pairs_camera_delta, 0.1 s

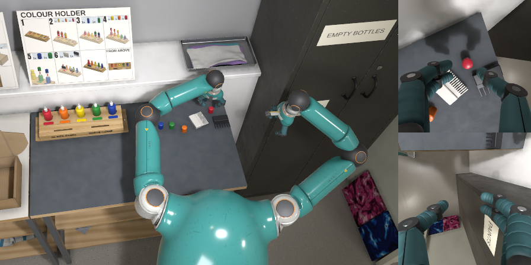R 300 -33 1637, -16 32 93, -16 -94 30, 53, tips 0 -36 145, 12 34 147, -12 34 147. L 52 -129 1848, -5 34 94, 96 26 -5, 39, tips 0 29 146, 12 -28 146, -12 -27 147. Base. Camera 1526, 11 -55 -83

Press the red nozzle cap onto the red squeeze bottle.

R: position x=+0 y=+0 z=+0 grip=+1 thumb thumb_x=+0 thumb_y=+1 thumb_z=+0 index index_x=+0 index_y=+0 index_z=+0 middle middle_x=+0 middle_y=+0 middle_z=+0 | L: position x=+6 y=+3 z=+10 rotation rx=+0.3 ry=+0.1 rz=-0.1 grip=+1 thumb thumb_x=+0 thumb_y=+0 thumb_z=+0 index index_x=+0 index_y=+0 index_z=+0 middle middle_x=+0 middle_y=+0 middle_z=+0 | base forward=+0 left=+0 turn_left=+0.0
